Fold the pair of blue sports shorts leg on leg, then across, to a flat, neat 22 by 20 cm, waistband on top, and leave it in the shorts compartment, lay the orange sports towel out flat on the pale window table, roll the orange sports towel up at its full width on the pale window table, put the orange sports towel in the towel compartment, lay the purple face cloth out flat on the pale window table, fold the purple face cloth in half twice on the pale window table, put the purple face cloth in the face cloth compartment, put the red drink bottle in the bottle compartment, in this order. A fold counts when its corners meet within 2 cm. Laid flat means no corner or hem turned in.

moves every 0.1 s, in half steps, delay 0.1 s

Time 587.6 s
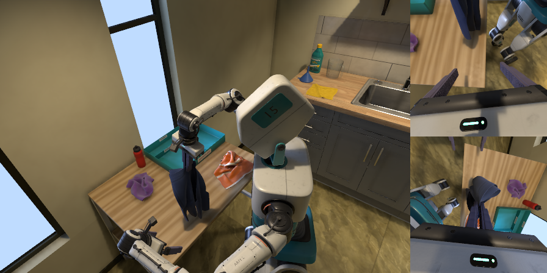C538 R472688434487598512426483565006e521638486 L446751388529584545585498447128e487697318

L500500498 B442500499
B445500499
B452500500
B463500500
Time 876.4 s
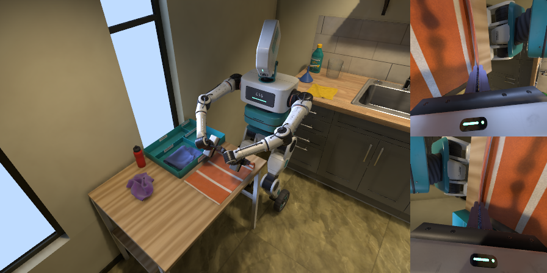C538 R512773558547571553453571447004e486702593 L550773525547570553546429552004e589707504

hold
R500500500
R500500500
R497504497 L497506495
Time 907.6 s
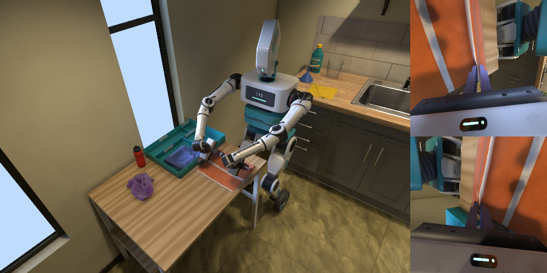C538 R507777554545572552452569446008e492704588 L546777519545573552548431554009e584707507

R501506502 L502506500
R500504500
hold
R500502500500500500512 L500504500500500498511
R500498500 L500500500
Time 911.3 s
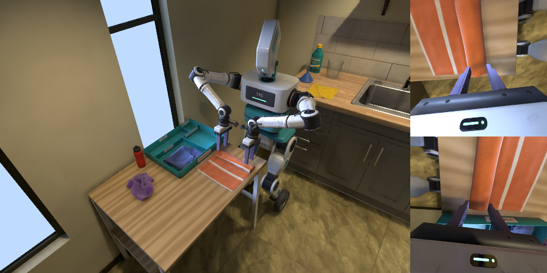C538 R510769558491599491434487426068e478665617 L549769523492599490566513574058e615676493

R502518500516500485526 L500520502518500486536
R503524503513500489500 L503524503510500490500
R503530505508500494500 L503530503506500493500
R501538502e501516486 L501538502e489516502
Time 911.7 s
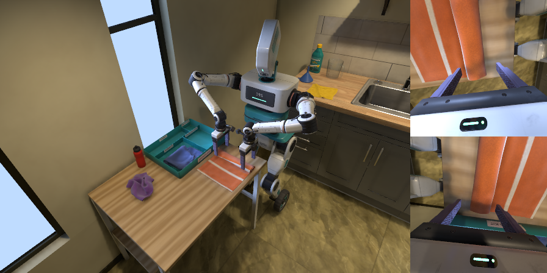C538 R510774558502600502434503425105e476671614 L549774523502600502567497575105e612681492

R500540500 L500540500e492514500
R500524500 L500524500
R500508500 L500508500
hold
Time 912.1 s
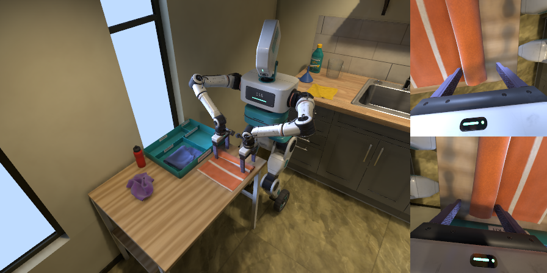C538 R510781558502600503433503425105e477674611 L549781523503600502566496575105e610685492

hold
R506500508 L507500506
R511498513 L511498513
R513498515 L513498515502500500500
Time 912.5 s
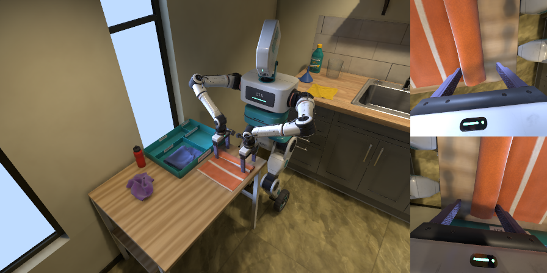C538 R512781559502600503434503425105e476674611 L550781524503600502566497575105e611685492

R513500515 L513500515
R511500513 L515500516
R513500513500498498500 L515500516
R513500515 L513500513
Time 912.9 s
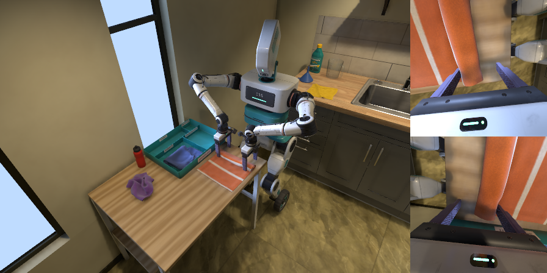C538 R514781562502600502434503425105e476673612 L553781528503600503566496575105e612685492

R513500515 L511500513
R508500508 L508500508
R503500503 L503500503
hold
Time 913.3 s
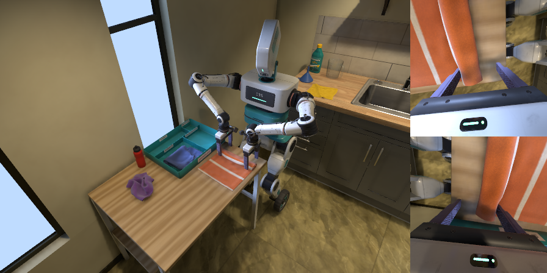C538 R516781564502600502434503425105e476673613 L555781530503600503566496575105e613684492

hold
R495488495497500503493 L495486497497498505493
R490474490494502507481 L490474491492498508481
R490466490490502510500 L490466490490500510500e507468504
R492466492490500510465 L492466490488500509464
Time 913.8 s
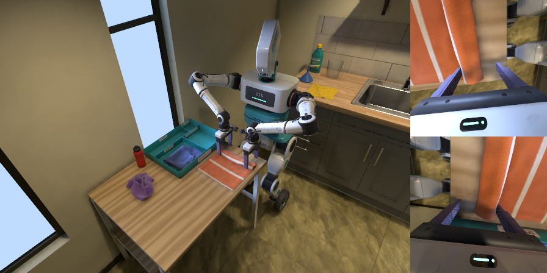C538 R515778563500600500434500425105e476671614 L554778529499600500566501575105e614682492

R494470492489500512500 L495470495488500509500
R497478495487500511467 L497478497487500511474
R500486498487500511500e510474502 L499486498487500511500
R500492500487500511500e511478498 L500492500487500511500
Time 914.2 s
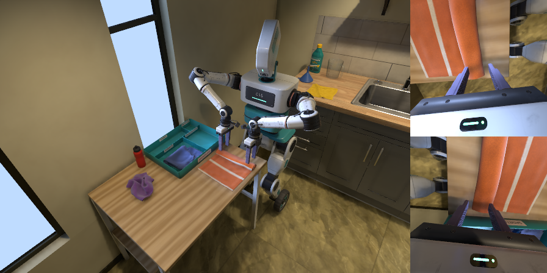C538 R514771562491599491434487426049e478665616 L553771527491599490565513575048e615676493

R500496500e506488499
R500500500498500501500
L498500500
R500500500
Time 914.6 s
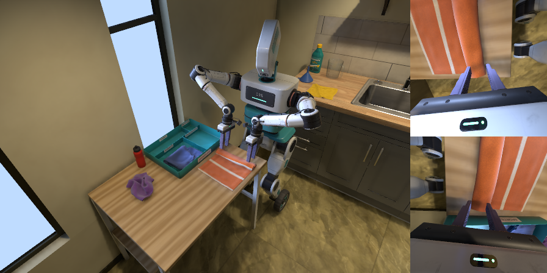C538 R514770562486598485435479427045e479662616 L553770527486598485564521574045e615675493

R500502500500500500497 L500502500500500500497
R498512500 L500514498
R496524499 L500526498498502500500
R497530497 L500530498
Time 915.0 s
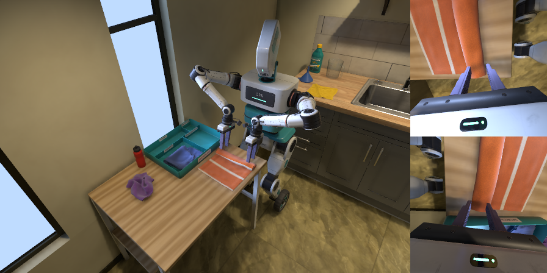C538 R514771562486598485435479427045e479663615 L553771527486598485564521574045e615676493

R500530498e490530490 L500530500
R502528500500498502500e485540494 L500528500
R500526500 L500526500
R500518500 L502518500
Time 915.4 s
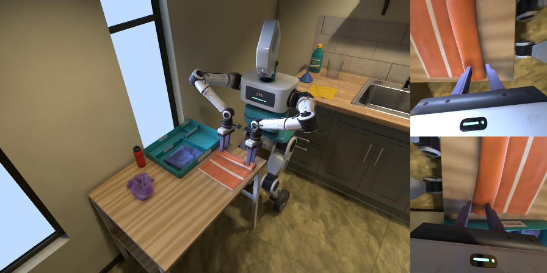C538 R514778561486598485435479427042e477669613 L553778527486598484565522573043e613680493

hold
R500502502
hold
hold
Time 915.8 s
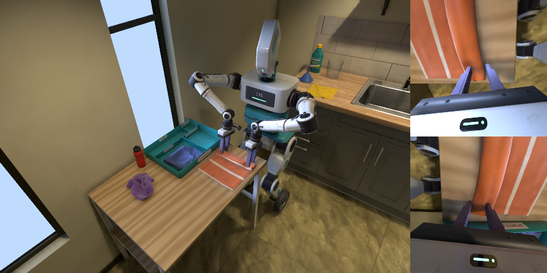C538 R514780561485598484436478427042e477671612 L553780527485598483565522573043e612681492

R500504502500502498500 L502504500
L501506502
R500504502
hold
L504506501502500499500
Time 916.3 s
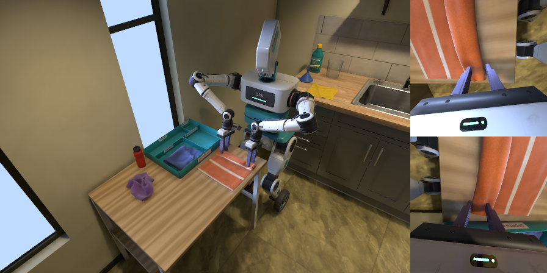C538 R514780561486598484435478427042e477671613 L553780527485597483565522573043e612681492

R500504502500500500495 L504506501502500499494
R498504500 L502504500500500500500
R496502499498500501490 L499504498498500501489
R497502497495500503500 L499504498497500503500
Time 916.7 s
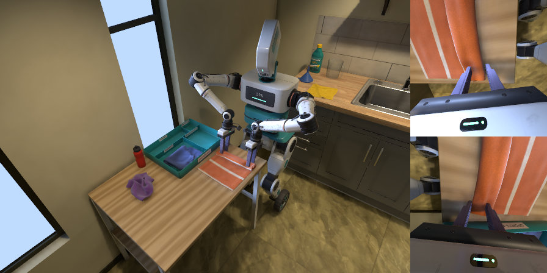C538 R513780561485597483435477427042e477671613 L552780527484597483565524573036e612681492

R495502497495500505490 L500506498495500503495
R497504497495502505495 L499504496495500503500
R495504497494502507493 L499504496495500505494
R495504497494500507500 L497504495492498506500
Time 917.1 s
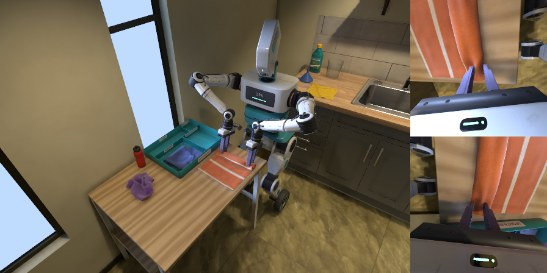C538 R513780560481596478436471429023e477672613 L552780526480596479564529571024e612682492

R497504497492500508494 L497506495490498506493
R495502497490500510500 L497504493490500508500
R495504497490500510491 L497504493490500510491
R495504497494500507491 L497504495492500506491
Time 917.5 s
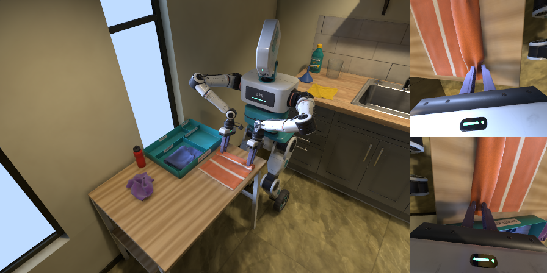C538 R512780559475592471438462431014e477673611 L551780525474592472561538569012e611683493

R496506501500500502493 L499504498498500501494
R498506501500500500493 L499504498500500498494
R498506501500500500494 L500506498500500498500
R496504501502502500494
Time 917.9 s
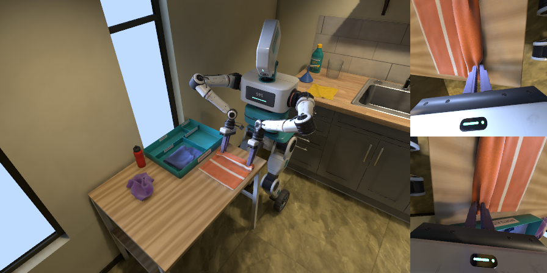C538 R512780559473591469440459432011e477674610 L551779525473591470560541568008e610683493

R496504501502502500495
hold
hold
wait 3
R498500501510500490500e492502517 L502500499510500490500
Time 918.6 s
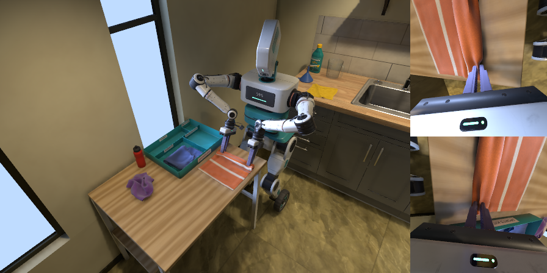C538 R512779559473591469439459432010e477673610 L551779525472591469560541568008e610683493

R499494504521500482500e485504529 L504494499519500482500
R501490506525500481500 L504490501521500478500
R504490509525500479500 L505490503523500479500
R504490507523500479500 L505488503523498479500
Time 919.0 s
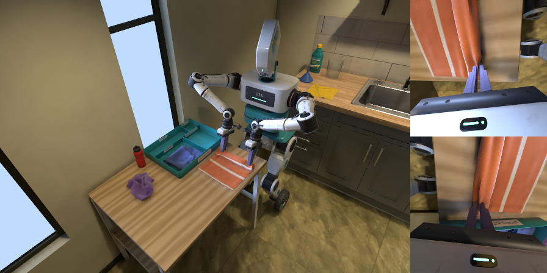C538 R512777560484597482436476427010e475673614 L551778525484597482565524572008e612680493

R505490505523500481500 L505490503523498479500
R504494507523500481500 L505492505523500481500
R506494510523500481500 L507494506523500481500
R506494510523500481500 L508494508521500480500
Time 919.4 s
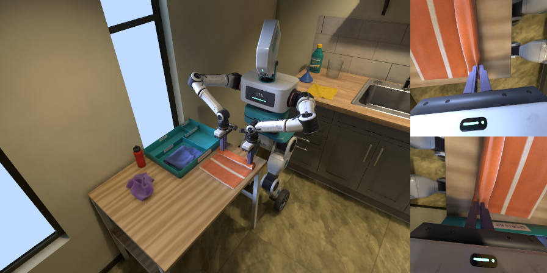C538 R513776561499600499434499425009e474674616 L553776526499600499566501575007e614680492

R506494510523500481500 L508496508521500480500
R506498510523500481500 L507496506521500480500
R505496505523500481500 L507496506523500479500
R503496503523500481500 L505496503523500479500e476520505
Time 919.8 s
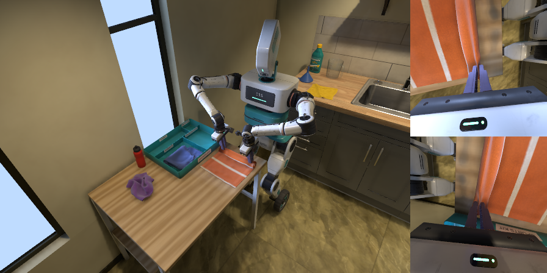C538 R515774563515598517435522427009e474678614 L554774528515598516565478573007e612684492

R500496502523500481500 L502496500521500480500
R496496499523500481500 L497496495521500480500
R493496494523500481500 L496496493521500480500
R492496492521500480500 L494496490521500480500
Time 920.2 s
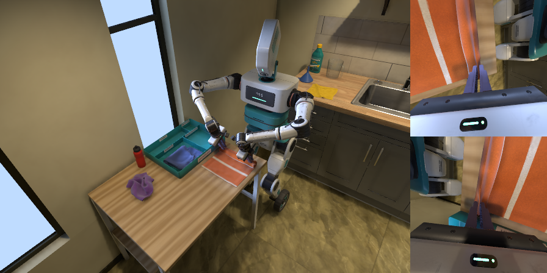C538 R514773563529590533441544433008e475684609 L554773528529590533559456567007e606689493

R490498491521500482500 L493500488521500480500
R485504486522500483500 L488504483521500480500
R480506479520500484500e540536442 L483506478519500482500
R479508477515500489500e541530448 L481508477513502487500e446530537
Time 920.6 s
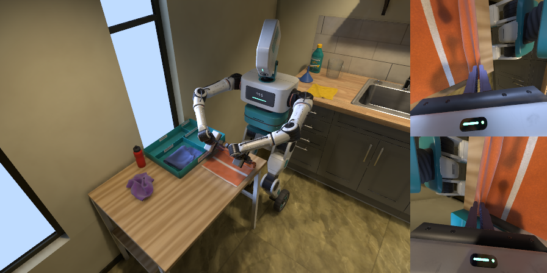C538 R512773560542577547449563442008e480693600 L552773525542578547551437558007e596697498

R478510479510498494500 L481510477508502492500e455522537
R482514481 L482514479
R485518484500500500500 L487518485
R497518495 L497518495
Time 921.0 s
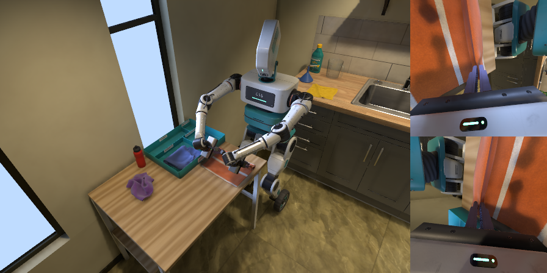C538 R508775555546572552452569446008e488700591 L547775521546572552548431554007e586703505

R507516506 L504516507
R506512508 L507510506
hold
hold
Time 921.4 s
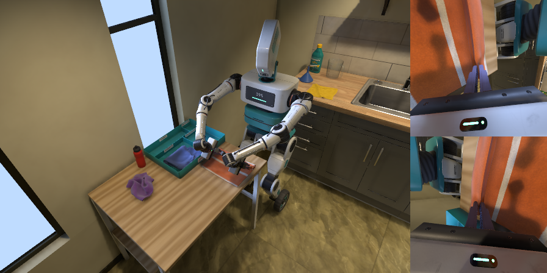C538 R509777556546572551452569446008e489702590 L548778521546573551548431554007e585705506

R500500500500500502514 L500498500500500500516
R498496500500500502526 L499494498500500500527
R498496501 L499494498
R500496500 L499494498
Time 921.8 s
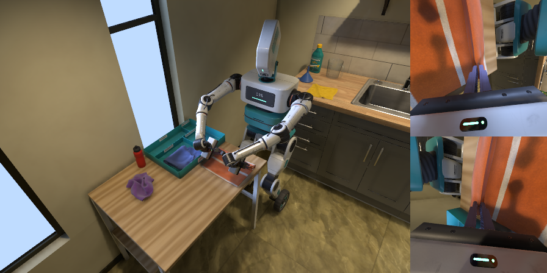C538 R508777556546573551452569446020e489701590 L548777521546572551548431554007e586705506

R500496498500500500500
L500498500
hold
hold
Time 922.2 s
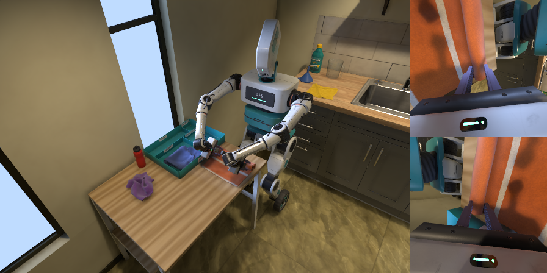C538 R508776556546573551452569446034e489701591 L548776521546573551548431554034e586704505

R495492495490500510504 L493492494490498510505
R491484488479500518507 L488484489479498518508
R492478490477500521500 L490478491477500521500
R495480495477500519510 L493478494477500521500
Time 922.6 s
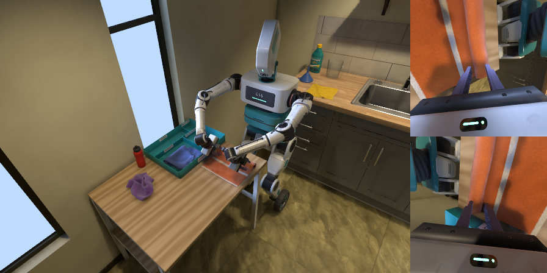C538 R507774554539581544446558439040e485695594 L546774519539581544554442561042e590699502

R497476495477500519500 L497476495477500521500e545444475
R499476496477500521500 L499476498477500519504e541444483
R499480498477500521500e485446538 L498480500479500520500
R498486500477500519500e489448537 L498486500479500522500
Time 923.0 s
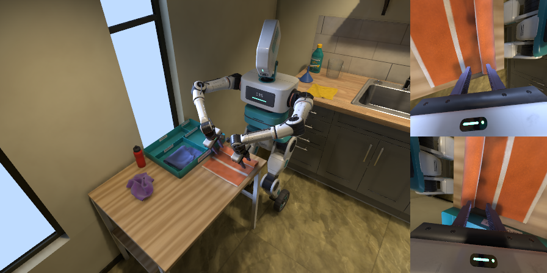C538 R507769553524593528438537430044e479683603 L545769519525593527561463570046e600687496

R500492502477500519500e489458537 L502492500477500521500
R503498505477500519500e492464535 L505498503477500519500
R506500508477500519500 L506500508479500520500
R510500510477500519500 L508500510479500520500
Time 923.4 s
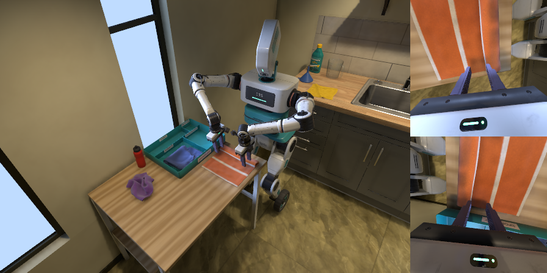C538 R507768554509599510435514426044e477673611 L546768519509599510566487574046e608679494

R513500513477502521500 L513500513477500519500
R514500518477500521500 L514500518477500521500
R516500520477500519500 L516500520477500521500
R516500518479500518500 L518500519479500518500
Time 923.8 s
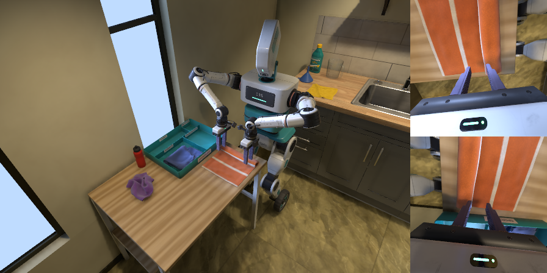C538 R510768557493599492434489425044e478665616 L549768522493599492566511574046e614674494

R510500510487500511500 L509500512489500512500e501482506
R503500505 L503500505e499490504
L500500500e500500500
L500500500500500498500
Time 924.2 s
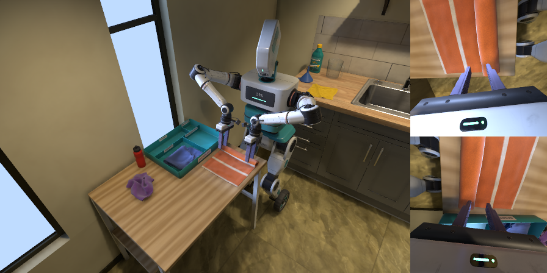C538 R512768559486598484435478427044e479661617 L551767525485598484565522573046e615670494

L500500500
R503500503 L503502503
R515504516 L515504516
R527506527 L526506529500500500497
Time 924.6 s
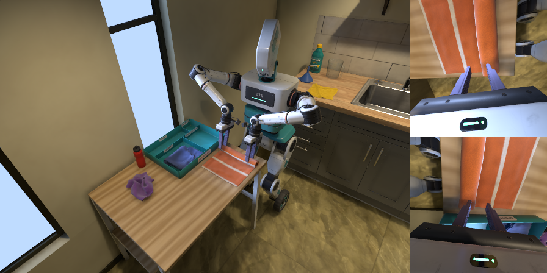C538 R512768560486598484435479427044e479661617 L551768525486598484565521573046e615670494

R528510531 L529510533
R524514528500500500496 L526516529
R520520521e506502485 L518520521500500500500
R513522513 L513520515
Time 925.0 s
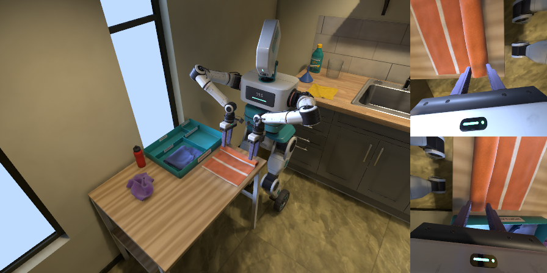C538 R518770566486598484435479427044e479661616 L557770532486598484565522573043e614671494

R506524508500500500500 L508524508
R503528503 L501528502
R500534500 L498534500498500500500
R500536500e493536486 L500536500
